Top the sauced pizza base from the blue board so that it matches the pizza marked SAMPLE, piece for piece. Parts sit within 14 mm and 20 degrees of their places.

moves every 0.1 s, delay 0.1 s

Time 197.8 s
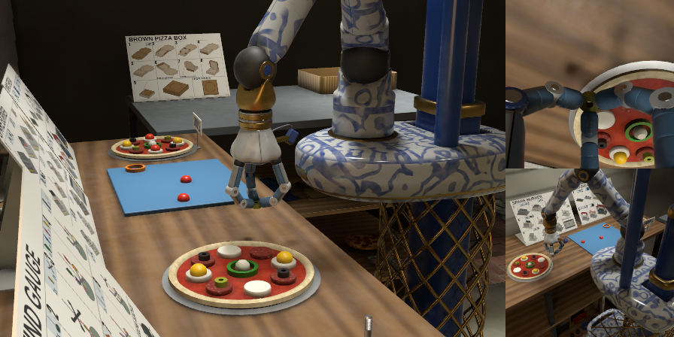C515 R501588521500600501525501403014t500484632i513507632m487507632e544467557

R504514461499493500500e498520479
R503518472499497500500e497519482
R501520485e496515487
R500519496e494511492
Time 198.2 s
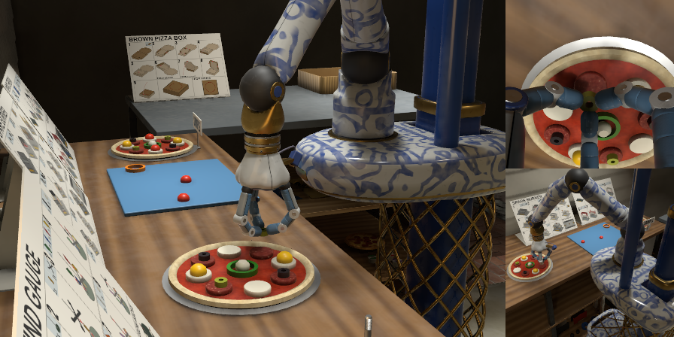C515 R503594508500600501531501405014t500484632i513507632m487507632e544474550

R499514501e495507495
R499510501t500503498i495496496m505497497
Rt500501499i498499499m502499499
R500501501t500499500i500501500m499500500
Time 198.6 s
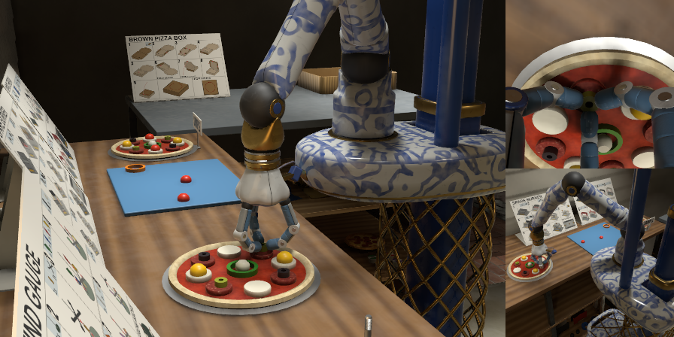C515 R502600508500600500531500405014t500484632i513507632m487507632e542478547

R500500501t500499500i501501500m499501500
Rt500498500i502501500m498501500
Rt500497500i502501500m498502500
Rt500497500i503502500m497502500
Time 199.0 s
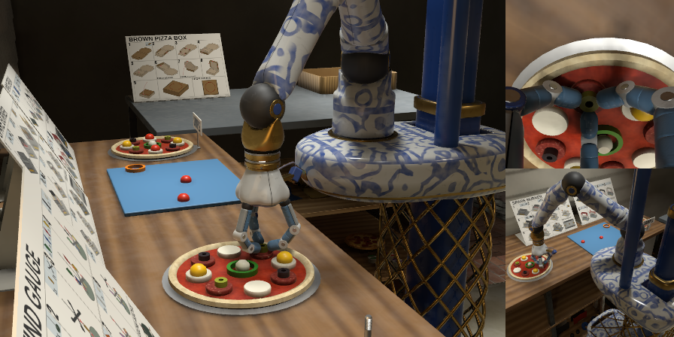C515 R503600508500600500531500405018t500482632i515508633m486508632e542478547

Ri503502500
hold
Rm499501500
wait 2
R500489500
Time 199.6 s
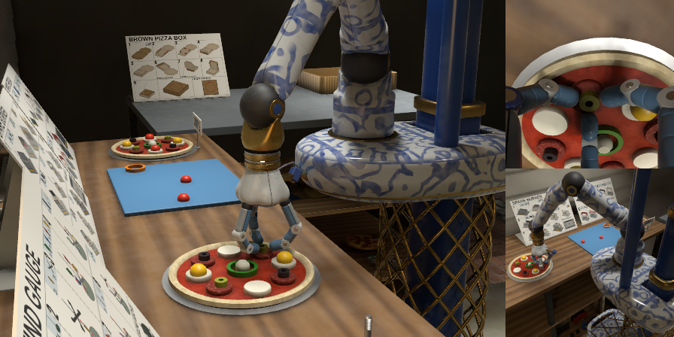C515 R502600508500600500531500405024t500479632i518510633m483510632e542478547

R499479502t500498500i502501500m497502500
R494475515500501500500t500494500i506503500m494504500
R488476530500504500500
R482480545500509499500m496502500
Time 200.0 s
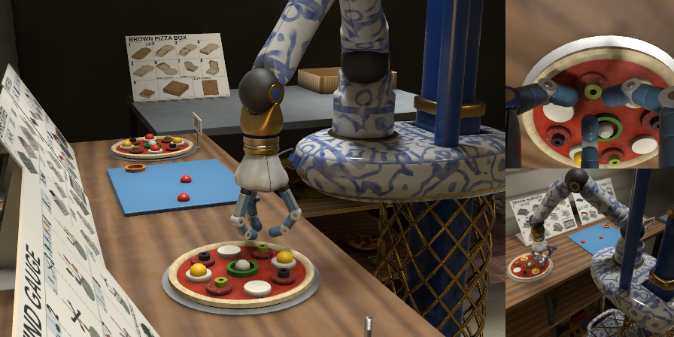C515 R501593511499600500530500405029t500477632i520511633m480511632e543473551

R478486554501514499500t500498500e493482525
R477491558501517500500e493485522
R477493559501519500500e491487522
R476495560501521500500e488490520
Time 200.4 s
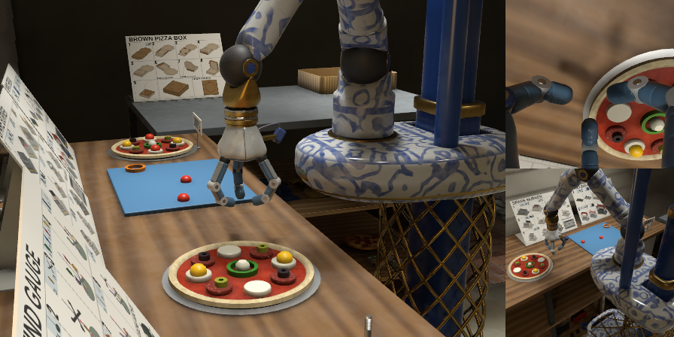C515 R491585537500600499508500400038t500473632i524513633m477513633e539462566

R476497560501522500500e487494518
R476498559501523500500e486496516
R476499558500524500500e484499515
R476500559500524500500
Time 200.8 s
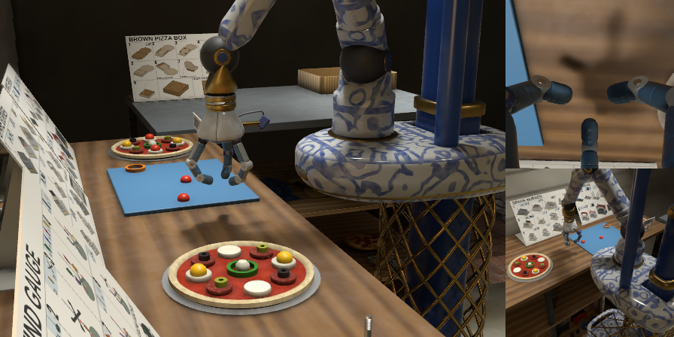C515 R482584560500600500478500402038t500473632i524513633m477513633e534460572

R477501559501523500500
R477502559501521500500
R476503559501520500500
R476505559501519500500e472511512
